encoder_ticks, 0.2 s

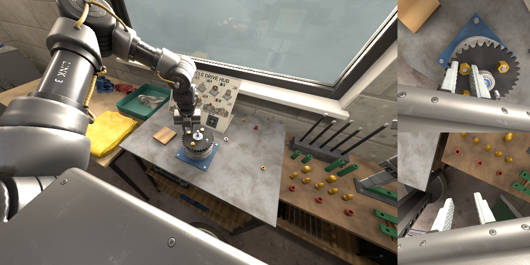R joints 135 50 -125 123 -76 23 124, 430 -360 251, 0 0 -100, 54 -84 0, 39. L joints 117 27 -130 113 -56 12 -165, 492 234 132, 0 0 -100, 42 -91 0, 22. Torso joints 763. Base. Head 22 49. Camera 123 30 607, 61 25 -75, 38 -92 0
3580,2622,625,3452,1179,2308,3462,39,3376,2360,564,3333,1409,2181,173,22,763,0,0,2048,2303,2603

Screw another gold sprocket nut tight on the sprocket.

3580,2622,625,3452,1179,2308,3461,39,3371,2361,572,3331,1402,2180,251,31,763,0,0,2048,2302,2603
